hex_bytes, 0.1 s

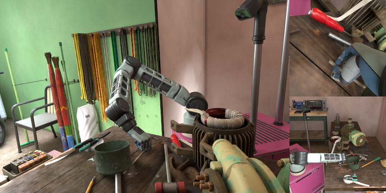R -30 421 722, 3 100 -2, 88 -3 -47, 0, tips 15 29 90, 16 45 92, 5 37 56, -8 34 51, -18 33 46. Camera 419, -2 24 97, 100 7 0

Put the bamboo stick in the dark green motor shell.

8028017F4800800800FFF80080080080080080080080080080180A7EE7FE80E7F8
